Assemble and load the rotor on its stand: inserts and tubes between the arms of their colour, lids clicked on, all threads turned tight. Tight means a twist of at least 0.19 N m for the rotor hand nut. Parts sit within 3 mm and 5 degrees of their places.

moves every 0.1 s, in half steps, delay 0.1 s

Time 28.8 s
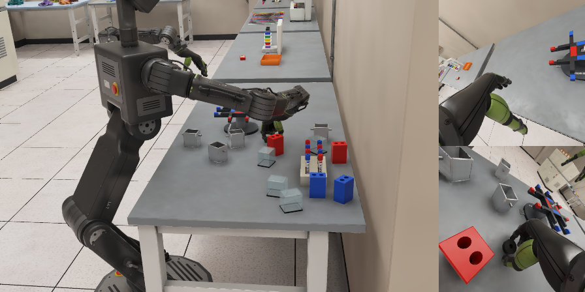C522 R541682706498600500420499560024t515519624i515573625m506543574r490540566l478539560e524622633 L464637796501600500415500447096t515512623i521394624m504394625r487393622l472396602e370594810

Rt500505500i500495500
Rt500505500i500495500
Rt500505500i500495500
Rt500505499i501495499
Rt500512497i501488496m500500497r500500498l501500498
R499498498t501520495i502481494r500500497
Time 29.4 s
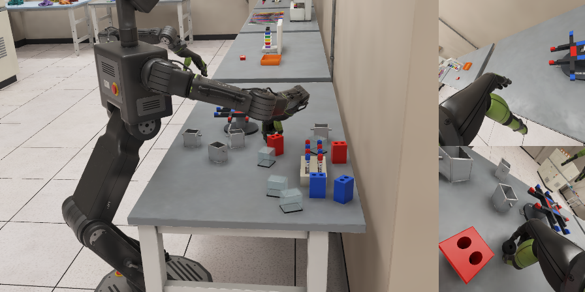C522 R541682706498600500420499560018t515523625i515568626m506543574r490540566l478539560e524622633 L464637796501600500415500447096t515512623i521394624m504394625r487393622l472396602e370594810

R497482499t501521494i502481494m500500497l501500497
R497460499t502522494i503481494m500500497r500500497e507478496
R497436502500502500500m500500497r500500497l500500498
R492420510m500500497r500500497l500500498
R481408526m500500497r500500497l500500498
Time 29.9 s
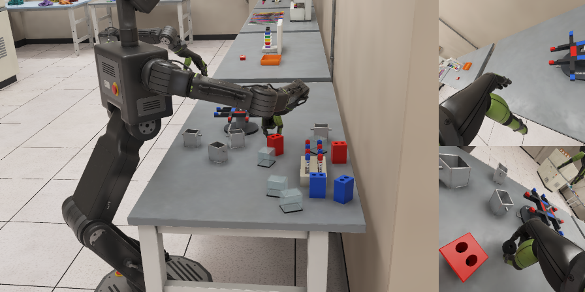C522 R540675706498600500420499560016t515524624i515566625m506544569r490540561l479539556e525618631 L464637796500600500415500447096t515512623i521394624m504394625r487393622l472396602e370594810

R472404545500502500500
R457420566m500500497r500501497l500501498e510466541
R448440584500502500500e508474559
R441466593e503488570
R440484594501502502500m500501498r499501499l500501498e499496575
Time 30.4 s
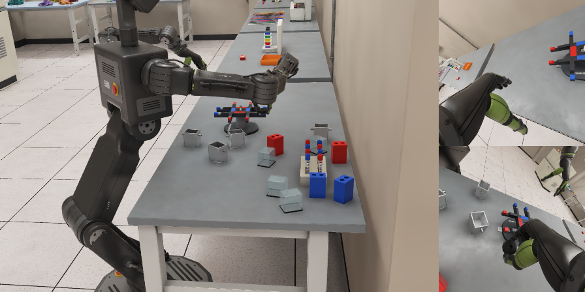C522 R531653721498600499421499561016t515524624i515566625m506544565r491541557l479540553e527609640 L464637796500600500415500447096t515512623i521394624m504394625r487393622l472396602e370594810

R444496589e494498571
R448498582502502499500
R455498567502502499500r500502499
R465500552
R473502539
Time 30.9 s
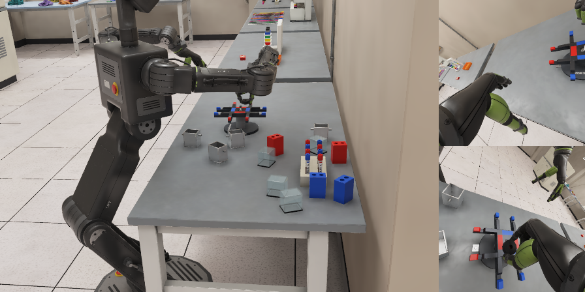C522 R516651744498600499422499563016t515524624i515566625m506545563r490542556l478541551e525608659 L464637796501600500415500447096t515512623i521394624m504394625r487393622l472396602e370594810

R483504525
R490502511
hold
hold
hold
hold
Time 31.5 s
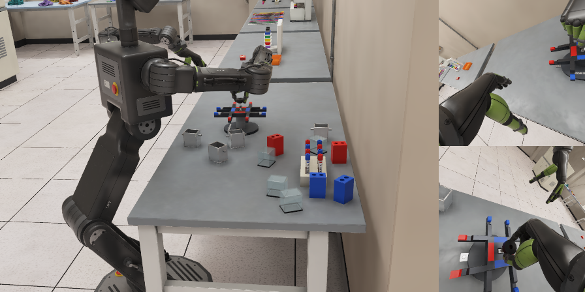C522 R512652751498600500422498563016t515524624i515566625m506545563r490543556l478541551e524609665 L464637796501600500415500447096t515512623i521394624m504394625r487393622l472396602e370594811

hold
R499498496
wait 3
R501504497498500501500
R501512497
R499514496
R499512496500500500500
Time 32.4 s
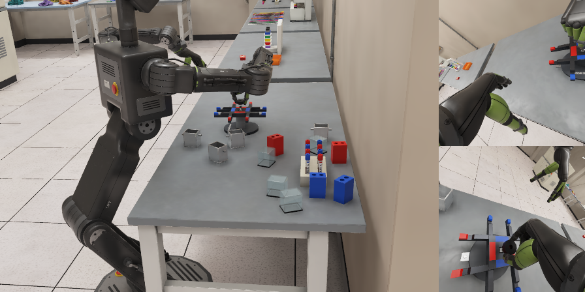C522 R512654751497600499422498563016t515524624i515566625m506545563r490543556l478541551e523610665 L464637796501600500415500447096t515512623i521394624m504394625r487393622l472396602e370594810

R499512498
R499512498
R499512496
R499510496500506500500
R501504497500530500500e508496476
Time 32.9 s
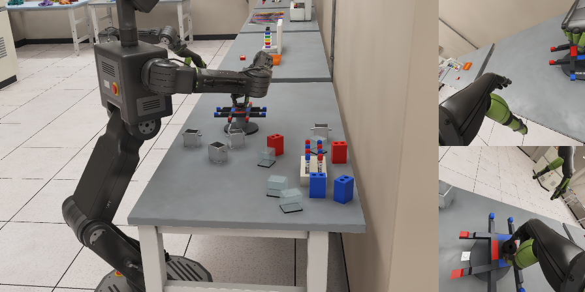C522 R512658751497600499423498563016t515524624i515567625m506545563r490543556l478541551e523612665 L464637796501600500415500447096t515512623i521394624m504394625r487393622l472396602e370594810

R501498497500556500500
R501498497500570500500
R501498497500576500500
R501498497502576499500
R501498497502576499500
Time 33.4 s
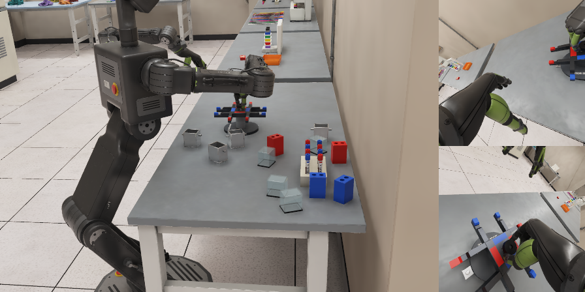C522 R512658751497600500470499595016t514524624i515567625m506545563r490543556l478541551e526609655 L464637796501600500415500447096t515512623i521394624m504394625r487393622l472396602e370594811

R499498498500576500500e499514491
R499500498498580501500e490556507
R499498498500592500500
R499498498500594500500
R499498498500586500500
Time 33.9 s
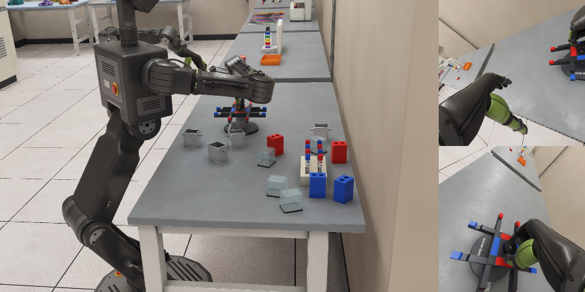C522 R512658751497600502546500589016t514524624i515567625m506545563r490543556l478541551e525614654 L464637796500600500415500447096t515512623i521394624m504394625r487393622l472396602e370594811

R499498498500564500500
R499498498499532498500
hold
hold
Rt504517496i503484495
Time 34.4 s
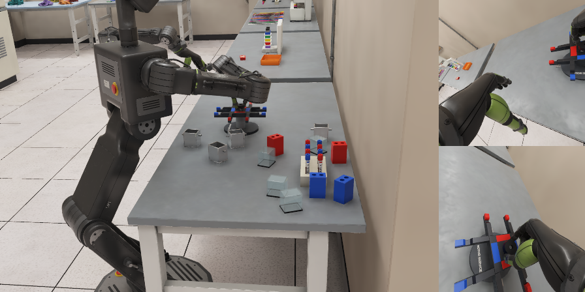C522 R513659751498600503576499565016t513524624i515566625m506545563r490543556l478541551e523616662 L464637796501600500415500447096t515512623i521394624m504394625r487393622l472396602e370594811

Rt501506499i501494499
Rt500499500i500501500
Rt500497500i500503500
Rt500496500i500505500
Rt501489500i500513500m500499505r500499502l501498502
Rt501492500i500511500m500500506r500498506l501498505
Rm500500506r500498504l500499504
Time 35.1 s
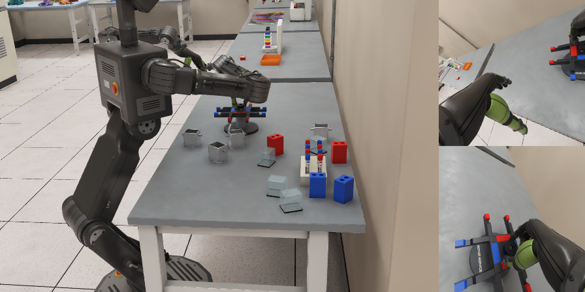C522 R513659752498600502576500566026t514518624i515574625m506544564r490543556l478541551e523616662 L464637796501600500415500447096t515512623i521394624m504394625r487393622l472396602e370594811

Rt501500500m500500506r500497504l500499503
Rm500499505r500498504l500500502
R499498496
R500496481500488500500m500500502l501500502
R500492467498476501500r500501502
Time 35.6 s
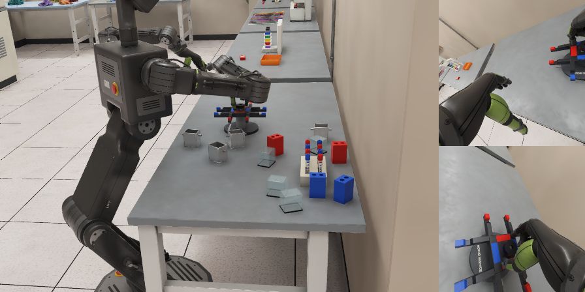C522 R513659751498600502576500566033t515513624i515581625m506543573r490539564l478539557e523616662 L464637796501600500415500447096t515512623i521394624m504394625r487393622l472396602e370594811

R500492460498472501500l500500502
R499496458500470500500
R494500461500470500500i500499500
R488498467500470500500i500498500
R479498475501470502500
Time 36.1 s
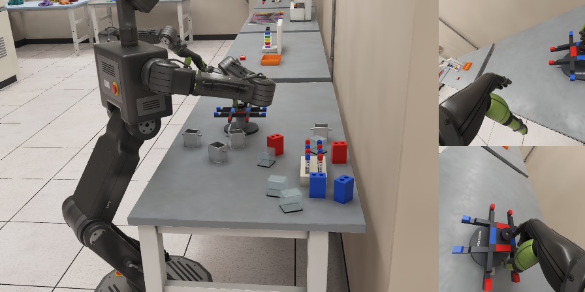C522 R513658742498600501556500583035t515513624i514583625m506544574r490540566l478539559e526615648 L464637796501600500415500447096t515512623i521394624m504394625r487393622l472396602e370594811

R474498486501470502500i501495500
R470498498501470502500i502494500
R469498511500468500500i503498500
R479500523500468500500
R492502529498470501500i502505501
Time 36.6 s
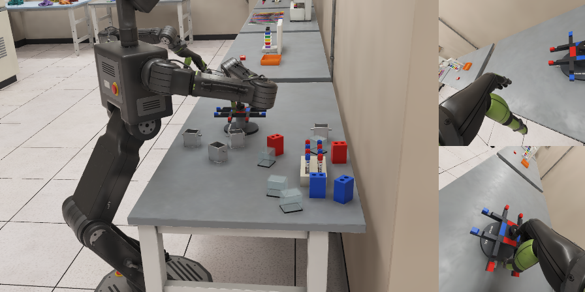C522 R507657738498600501531500595030t515513624i515574625m506544574r490540566l478539559e526615643 L464637796501600500415500447096t515512623i521394624m504394625r487393622l472396602e370594810

R507500529498470501500i500506501
R517498527500470500500i499507501
R526500521500472500500i499506500
R534500516500472500500i499504500
R539498505502472499500i498502500
